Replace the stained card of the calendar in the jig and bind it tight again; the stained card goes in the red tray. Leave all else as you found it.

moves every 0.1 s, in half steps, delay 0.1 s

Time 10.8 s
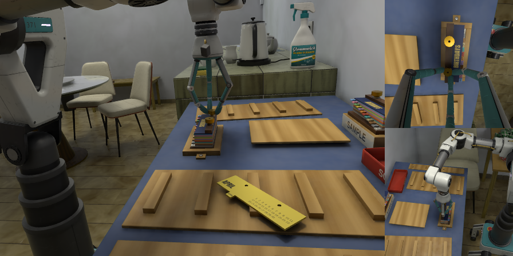C519 R512553438500600500421500561015t500481698i508510697m495509697e487476353

R499498497500508500500i500500499m498500500
R499498497498510499500t500498500i501500500m498500500
R498498499498522499500t500498500i503500500m498500500
R497498501500540500500t500495500i507502501m494502500
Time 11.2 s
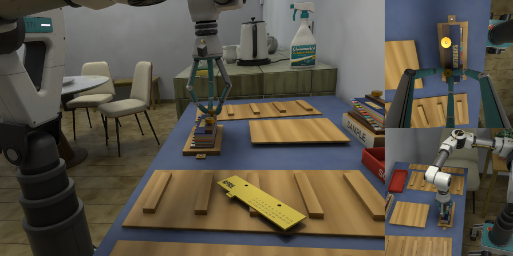C519 R512553438500600500426500567020t500479698i509512697m492511697e487476352

R499498502500562500500t500495501i510502502m488502501
R499498502500580500500t500497501i509501502m485502502
R499498502500586500500t500500501i506500502m491500502
R497498501500582500500i503500501m497500501
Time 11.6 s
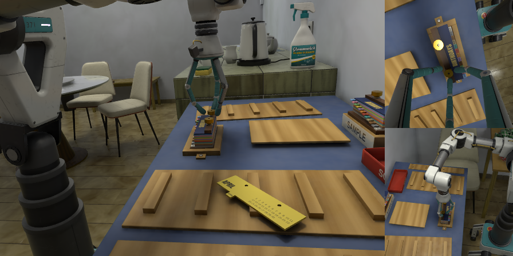C519 R512553438500600500452500588035t500474699i518513699m481513698e487475353

R497498501500564500500i502500500
R499498502500544500500
R499498504500522500500i501500500
R499498504500510500500
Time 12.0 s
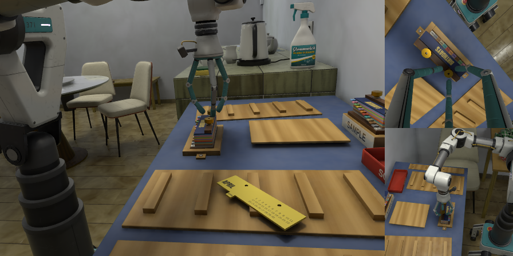C519 R512553438500600500491500600038t500475700i522513699m477513699e486474353

hold
hold
hold
R500500500t500504500i497498500m504498500
Rt500505499i495497499m505497499
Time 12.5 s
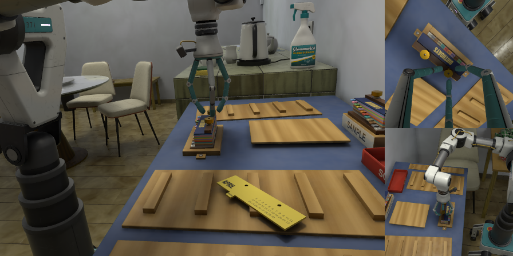C519 R512552438500600500496500600039t500475700i522513699m477513699e486474353

Rt500502500i499499500m501499500
Rt500505500i496498500m504498500
R497498501
Ri496498500m504498500
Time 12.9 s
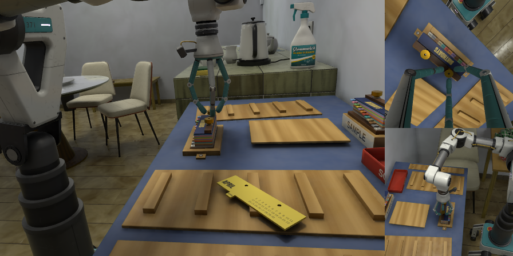C519 R512553438500600500496500600030t500479699i519511699m481511699e486474353

Rt500503499i497498499m503498499
Rt500507498i492495497m508495497
Rt500512496i487492495m513492495
Rt500510497i488493496
Ri488493496
Rt500509497
Ri487493495
Rt500510497i487492495
Rm512493496
R499498502500496500500t500512496i484491494m515492495
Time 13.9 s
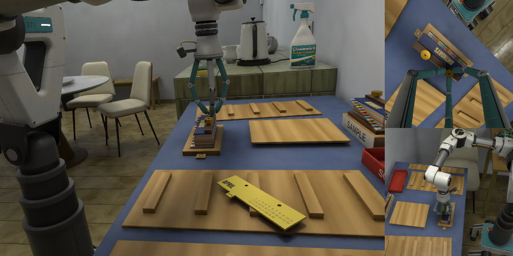C519 R512553437500600500496500600018t500485698i514508698m487508698e486474352

R499500502500472500500t500513496i482490493m516491494
R499502502500448500500i482489493
R499504502500432500500m517491494
R499502502498430499500m518493494
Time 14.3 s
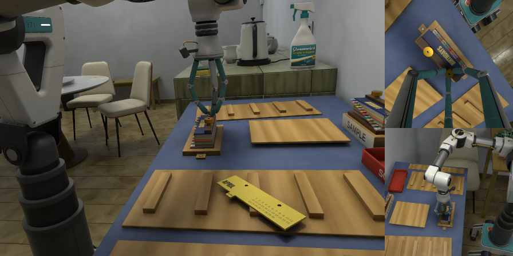C519 R512553437500600500477499597017t500486698i512510698m486506698e486474352

R499502502498434499500i485486493m520495494
R499502504498440499500i486483493m521498494
R499502504500446500500i488481493m522500494
R497502503500450500500t500513496i489479493m522502494
